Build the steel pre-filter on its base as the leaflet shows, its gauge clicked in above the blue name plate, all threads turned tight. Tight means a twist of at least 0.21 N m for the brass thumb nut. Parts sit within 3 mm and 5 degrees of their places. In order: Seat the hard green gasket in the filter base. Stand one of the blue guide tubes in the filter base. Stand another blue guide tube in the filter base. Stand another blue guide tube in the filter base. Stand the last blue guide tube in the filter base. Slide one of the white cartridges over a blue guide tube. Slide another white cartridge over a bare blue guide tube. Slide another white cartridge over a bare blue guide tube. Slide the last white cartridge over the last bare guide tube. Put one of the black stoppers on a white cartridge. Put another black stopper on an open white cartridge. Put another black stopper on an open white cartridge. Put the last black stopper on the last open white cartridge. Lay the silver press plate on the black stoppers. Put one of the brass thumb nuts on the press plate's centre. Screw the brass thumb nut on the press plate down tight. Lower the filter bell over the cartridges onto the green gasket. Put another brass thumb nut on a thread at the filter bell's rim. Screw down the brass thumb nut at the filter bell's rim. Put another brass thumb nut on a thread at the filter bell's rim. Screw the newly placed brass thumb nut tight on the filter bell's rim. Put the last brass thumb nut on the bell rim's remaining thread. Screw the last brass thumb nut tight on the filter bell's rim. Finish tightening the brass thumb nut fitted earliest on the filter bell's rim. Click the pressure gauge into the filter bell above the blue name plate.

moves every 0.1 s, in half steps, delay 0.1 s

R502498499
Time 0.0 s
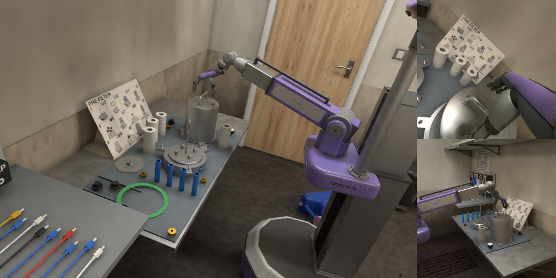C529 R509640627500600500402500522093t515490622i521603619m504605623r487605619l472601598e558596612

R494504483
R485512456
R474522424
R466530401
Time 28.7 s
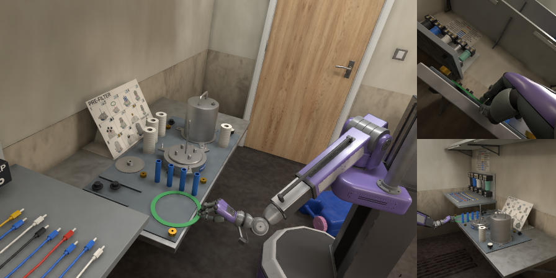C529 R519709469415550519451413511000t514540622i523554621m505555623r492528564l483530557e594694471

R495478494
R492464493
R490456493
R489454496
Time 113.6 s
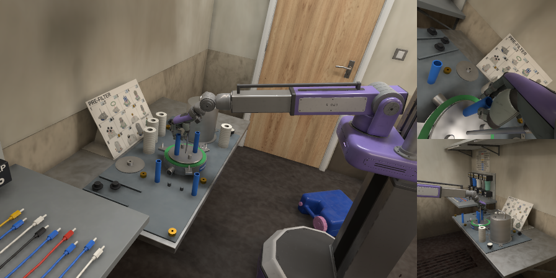C529 R485670550500600504402499521017t515531622i524562622m507564623r492529564l483531556e538615543

R503500501t500499500i500501500m500501500r500500499l501500500
Ri500501500r501500500l501500500
Rt500496500i500504500m501504500
Rt500491499i500509500m500508499r500501506l500500506
Rt500492500i500510501l500499507
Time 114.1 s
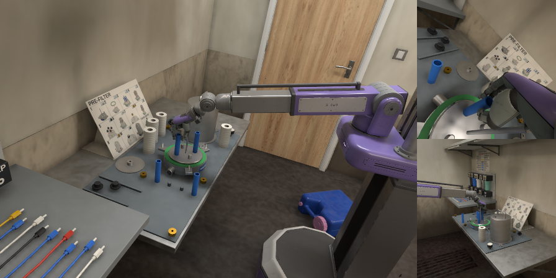C529 R485670550500600504402499521021t515529622i524565622m508566623r492528564l483531556e538615543

Rt500496500i500506501m499504500l500500507
Rm499501500r499502507l500501509
Ri499499500r499502507
Rr500500504
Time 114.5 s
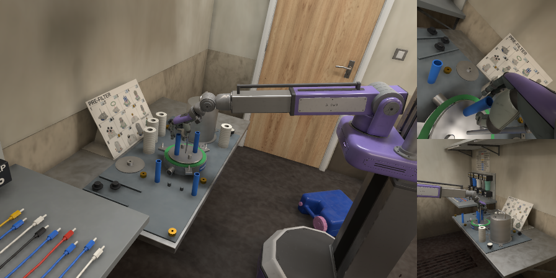C529 R485670550500600504402499521036t515522622i524574623m507573623r492530572l482531564e538615543

Rr500500502
Rr500500501l500501502
hold
Rl500501502
R503496501
R503478501
R502454499t500499500i500501500m500501500
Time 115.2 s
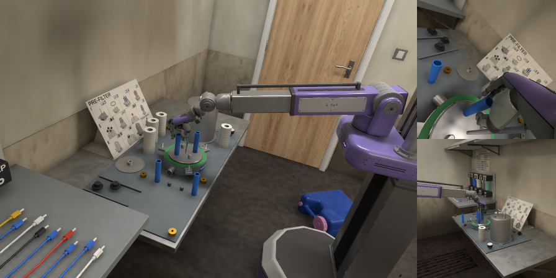C529 R485670550500600504402499521036t515522622i523573623m507573623r491531578l482532570e538615543

R497450488
R488466474
R475492445499500498500
R463514418497500499500
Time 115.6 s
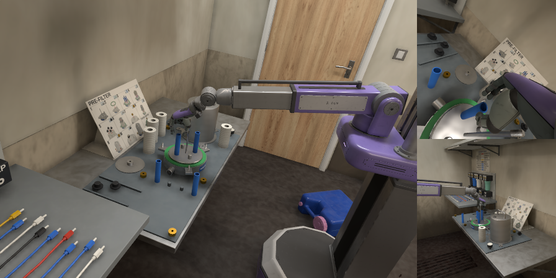C529 R484663548500600504402499521037t515522622i523574623m507574623r491531578l482532570e537609541

R454528398496500500500
R449534391495500502500
R450536393495500502500
R456536403
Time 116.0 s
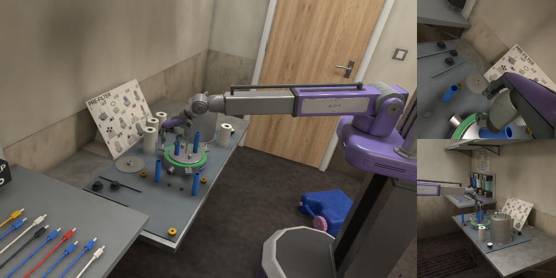C529 R475668529501600502402500521037t515521622i523574623m507574623r491531578l482532570e528613526

R471536432
R485536463498500501500
R497524488
hold
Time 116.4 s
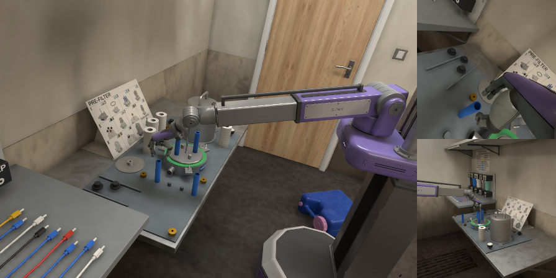C529 R468676514500600501402500521037t515521622i523574623m507574623r491531578l482532570e521620514

R503500501
hold
hold
R503516501
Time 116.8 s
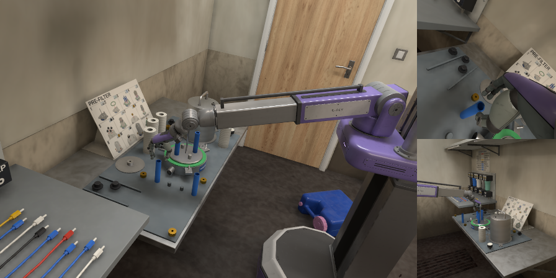C529 R468677514500600500402500521037t515521622i523574623m507574623r491531578l482532570e521621514

R503534501
R503542501
R503532503
R503518503
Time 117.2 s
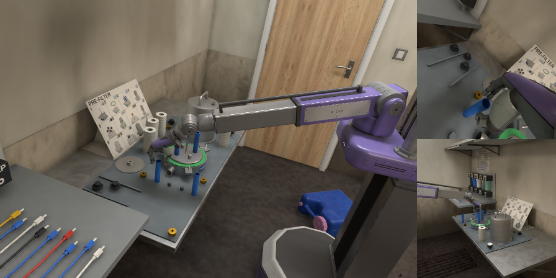C529 R468684514500600500402500521037t515521622i523574623m507574623r491531578l482532570e521626514

hold
hold
Rt500502500i500497500m500498500
Rt500505500i500494500m500495500
Rt500508500i500491500m500492500
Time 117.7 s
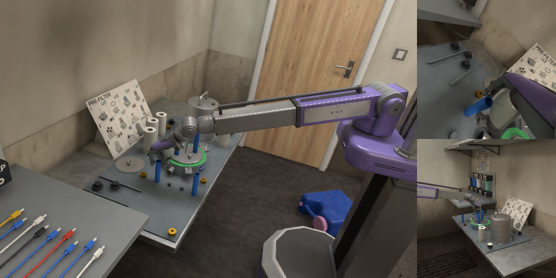C529 R468686514500600500402500521037t515522622i523573623m507574623r491531578l482532570e521629514

Rt500510500i500490499m500490500
Rt500511500i500494499m500489500
Rt500509500i500495499m500495500
Rt501504498i500499500m499498499r500500499
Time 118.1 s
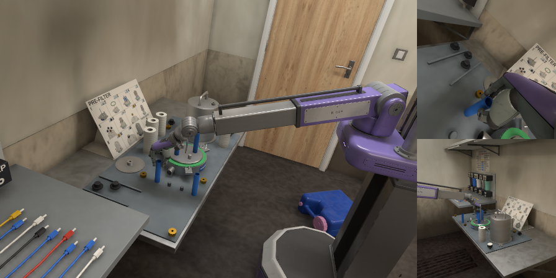C529 R468685514500600500402500521018t515530622i524563623m507564623r491531578l482532570e521629514

Rt502515493i499493498m499492495r500499496l501500498
Rt503525488i498487497m499486493l501499496
Rt503527487i498485496m499485493r500499496l502499496
Ri497485496m499485494r500499496l502499496
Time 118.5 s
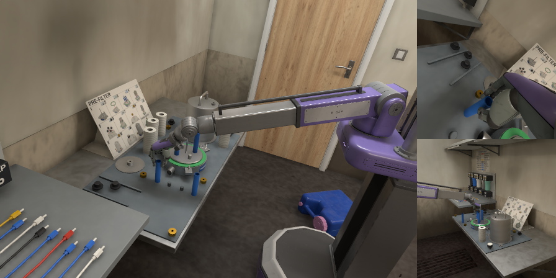C529 R468686514500600500402500521015t515532621i524563623m506563623r491531576l482532568e521629514

Rr500499496l502500496
Rm500485493r500499496l501499496
Ri498484495r500499496l501499496
Rr500499496l500499496
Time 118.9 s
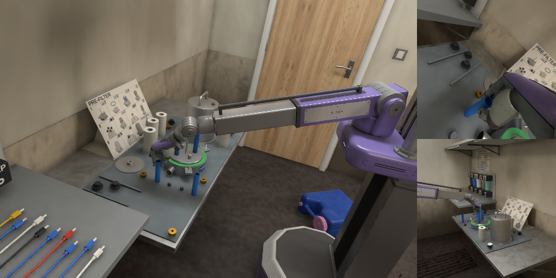C529 R468685514500600500402500521015t516533621i523562623m506563623r492529572l484531563e521629514

hold
R501482502t502527488i497486496r500499496
R501454502
R502432514500502500500r500500496l500501499
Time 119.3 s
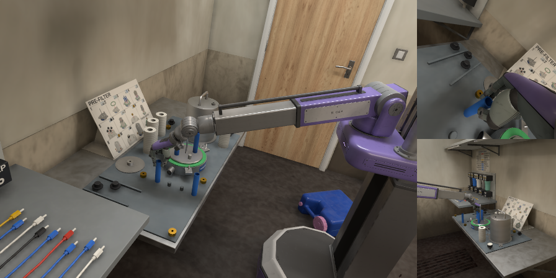C529 R468685514500600500402500521015t515532621i524561623m507563622r492528568l484530559e521628514

R503426540500506500500
R504432573
R506440605
R511448622500496500500r500500497
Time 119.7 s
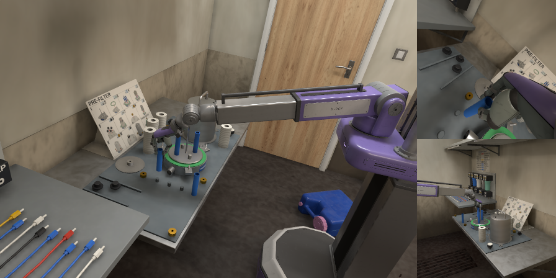C529 R468672521500600500403500524015t515532621i523562623m507563622r492528566l483531557e521617519

R519454630500492500500
R529456627501490502500
R542456626501492502500
R556458615501500502500
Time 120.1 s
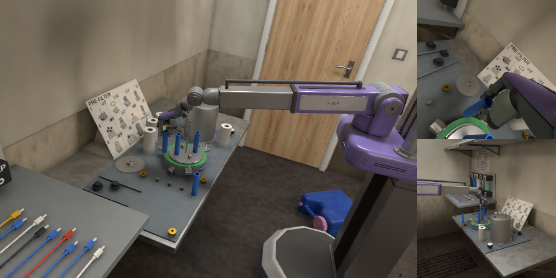C529 R472663546500600500402500520015t515532621i523562623m507563622r492528565l483531557e525609542

R571464599500508500500
R574482567500518500500
R568504535500524500500
R552526509500522500500
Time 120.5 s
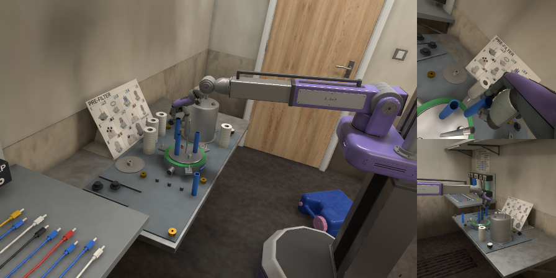C529 R484656565499600500403499524015t515532621i523562623m507563622r492528565l483531557e537603557

R530540499500514500500
R513536499
R504518500
hold
